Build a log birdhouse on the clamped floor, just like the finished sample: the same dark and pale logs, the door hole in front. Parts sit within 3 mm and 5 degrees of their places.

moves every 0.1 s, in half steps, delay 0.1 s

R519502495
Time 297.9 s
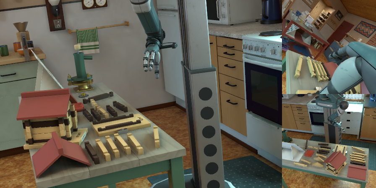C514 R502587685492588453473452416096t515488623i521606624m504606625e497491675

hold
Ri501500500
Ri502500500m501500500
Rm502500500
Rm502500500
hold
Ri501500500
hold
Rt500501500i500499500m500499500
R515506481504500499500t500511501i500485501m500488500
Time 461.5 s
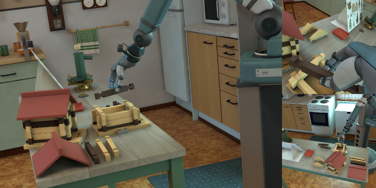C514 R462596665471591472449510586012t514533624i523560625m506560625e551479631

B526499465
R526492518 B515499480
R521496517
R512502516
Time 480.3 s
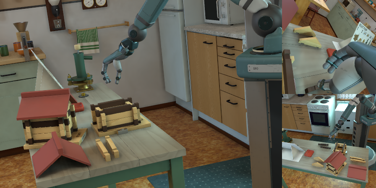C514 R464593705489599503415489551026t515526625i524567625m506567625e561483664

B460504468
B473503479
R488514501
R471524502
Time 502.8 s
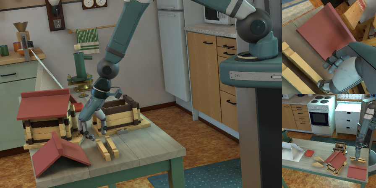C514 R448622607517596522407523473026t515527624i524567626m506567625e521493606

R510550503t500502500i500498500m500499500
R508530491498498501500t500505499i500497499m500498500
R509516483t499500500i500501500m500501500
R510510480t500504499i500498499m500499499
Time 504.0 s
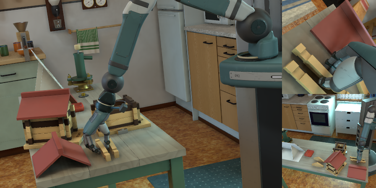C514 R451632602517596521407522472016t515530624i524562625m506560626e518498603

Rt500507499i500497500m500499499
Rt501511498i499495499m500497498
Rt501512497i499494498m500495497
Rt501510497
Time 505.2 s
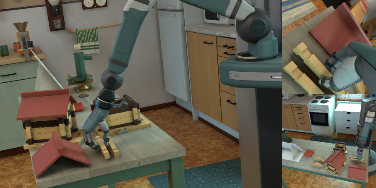C514 R450625602517596521406522472012t515533624i524560625m506560625e521493604

R495388539495518504500
R489386564492528506500
R487398584489538509500
R487416607486548511500
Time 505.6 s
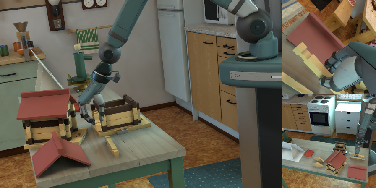C514 R448602613515598512402517490012t515533624i524560625m506560625e532480609

R489432623484554515500
R495450633482556516500
R501464641482558516500
R507476646482558519500
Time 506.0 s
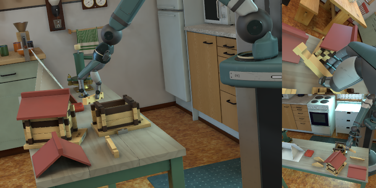C514 R445590637506600495405507530012t515533624i524560625m506560625e538476618

R515484650483558521500
R524492651483558521500
R531500651482556522500
R540506649483556523500
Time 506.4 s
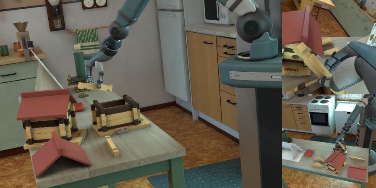C514 R446588665487598484426501567012t515533624i524560625m506560625e541477629

R547512648484554525500
R554522645486552524500
R561532640487550525500
R566548634487548525500
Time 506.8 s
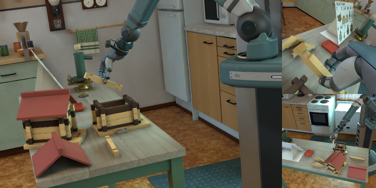C514 R453591692463591483457499590012t515533624i524560625m506560625e542481640

R566564624488542524500
R560584603490534520500
R551598579495526516500
R540592552497514510500
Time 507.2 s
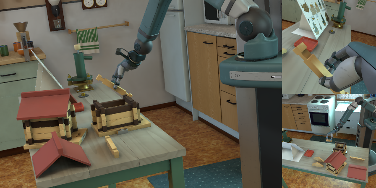C514 R461607711447584489483502598012t515533624i524560625m506560625e540493652

R527576532499506506500
R511558517498500504500
R496544511
R489538509497498502500
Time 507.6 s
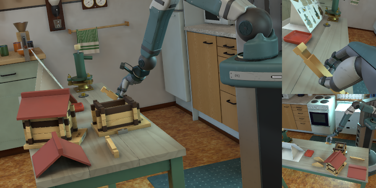C514 R460620713445583490485502599012t515533624i524560625m506559625e536503657

R491536507497498502500
R495534509t500511497m500496499
R497532510500498503500
R499534508
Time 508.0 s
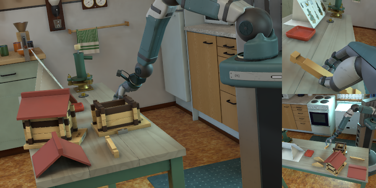C514 R456627712444582488485503599012t515533624i524560625m507560625e532511658

R503532508
R507520509
R512506509498500501500
R512476506498498501500
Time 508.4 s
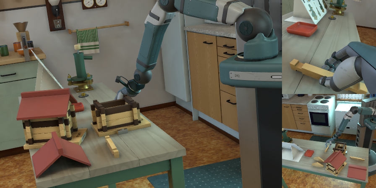C514 R454631712444582488484504599011t514533624i524560625m507560626e531515658

R512444499
R512414480498494501500
R514400459499492498500m499494497
R513396442498488497500
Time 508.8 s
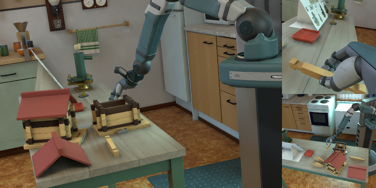C514 R455615706444582486481504598011t514533624i524560625m507560626e534500653

R513402432496488495500
R516414429496488495500
R517428431498486497500
R517460444498488497500
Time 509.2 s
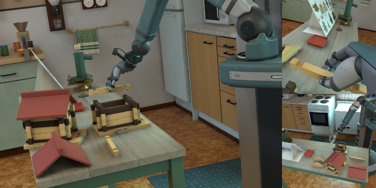C514 R456597689448583481474505596011t514533624i524560625m506560625e541483641

R515492458496490498500
R511522479
R509536495
R512528506
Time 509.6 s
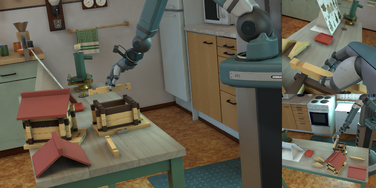C514 R456599681450584478470507595011t514533624i524560625m506560625e540482638

R513512510
hold
R511500511
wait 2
R514500515
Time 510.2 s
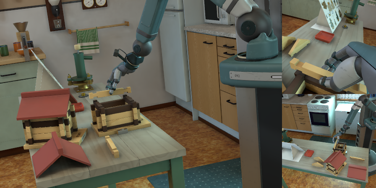C514 R456601681450584478470507595011t514533624i524560625m506560625e540483639

R516500518500498500500
R516500518
R515500516
hold
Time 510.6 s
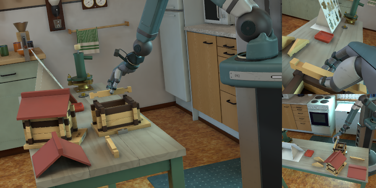C514 R457601682450584478470507595011t514533624i524560625m506560625e540483639

R513500513498500501500
hold
R510502513t502511497i499496499m500495498
R509510511501498502500
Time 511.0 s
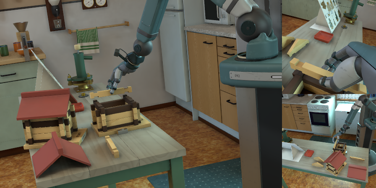C514 R457601682450584478470507595012t514533624i524560625m506560625e540483639

R507518509
R509518511500498503500
R510512513
R513510513
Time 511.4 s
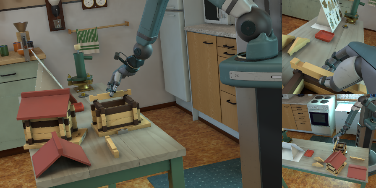C514 R457604681450584479470506595012t515534624i523560625m507560625e538485640

R513512513
R511512511
R510512513
R510510513
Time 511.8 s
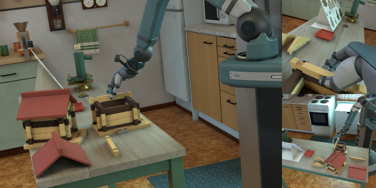C514 R456606681450584479470506595012t515534624i523560625m507560625e537487641

R511508514
R513506513
hold
hold
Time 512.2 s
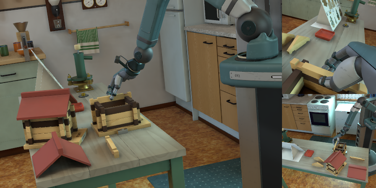C514 R456607681449584479469506595012t515533624i523560625m507560625e537487641

Rt501508498i500497499m499497499
R511504511t500502500i500499500m500499500
Rt500499500i500501500m500501500
Rt500497500i500504500m500503500
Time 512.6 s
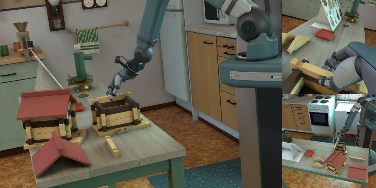C514 R456607681449584479469506595014t515532625i524560625m507561626e536487641

Rt500495500i500506500m500506500
Rt500494500i500506500m500507500
Rt500496500m500504500
hold
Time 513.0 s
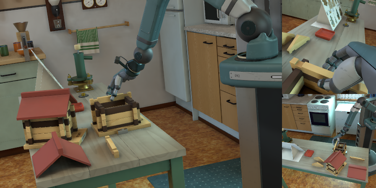C514 R456607681450584479469506595026t515526625i524567625m506567626e536487641

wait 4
R513492513
R511470511500498500500
R508448504502494499500
R502442480508482494500
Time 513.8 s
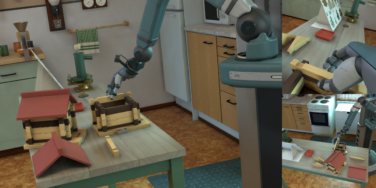C514 R456603681450584479469505595026t515526625i524567625m506567626e539483639

R496452455513470487500
R490474429519456482500
R487494411524446479500
R491510403527442479500
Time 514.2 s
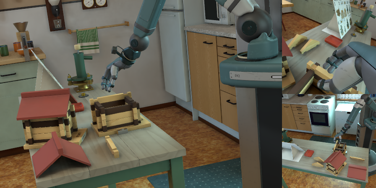C514 R454595668464591479447499585026t515526625i524567625m506567626e541478631

R493520399525440480500
R497528398526440482500
R500532396528440484500
R504534398526440485500
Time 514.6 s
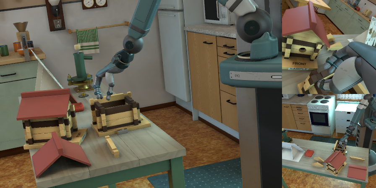C514 R453600646486598488416495553026t515526625i524567625m506567626e538478622

R510536399526440485500
R514536398526440488500
R518540400527440489500
R522548402525440490500
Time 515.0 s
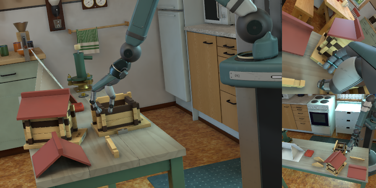C514 R455607625498600506401498511026t515526625i524567625m506567626e533480613

R522556412524446492500
R518560435516460495500
R513554462508478497500
R508532484503490498500
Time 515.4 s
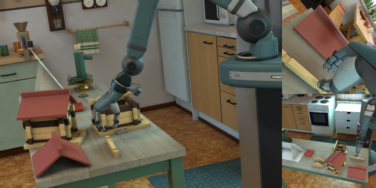C514 R458619609499598521403504477026t515526625i524567625m506567626e527486607

hold
hold
hold
hold
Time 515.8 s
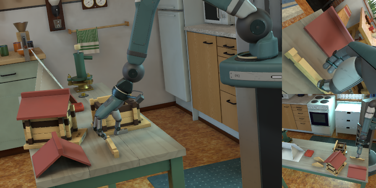C514 R459621608500598522403505475026t515526625i524567625m506567626e526487607

hold
R501500502
R500500500498500501500
R499500498
hold
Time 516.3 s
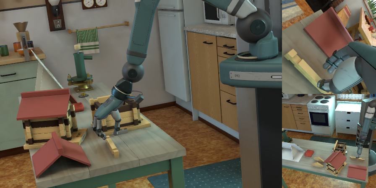C514 R458621607499598521403505475026t515526625i524567625m506567626e526487606

hold
hold
R506524505
R509544508t500507500i500495500m500494500
R508552507
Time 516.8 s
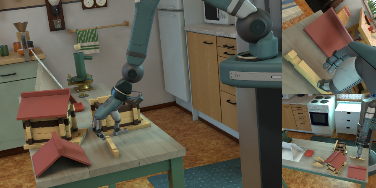C514 R458624607499598521403505475026t515526625i524567625m506567626e523490606

R505544504t500507500i500495500m500494500
R505526504t500506500i500495500m500494500
R504510505t500501500i500495500m500497500
Rt500503499i500499500m500498499
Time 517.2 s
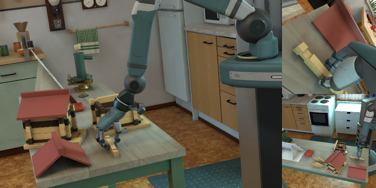C514 R459632607499598521403505475013t515533625i524561626m507561626e520494607

Rt501507498i500499499m500497498
Rt501512497i499497499m500496498
Rt501513496i499495498m499495498
R502496503
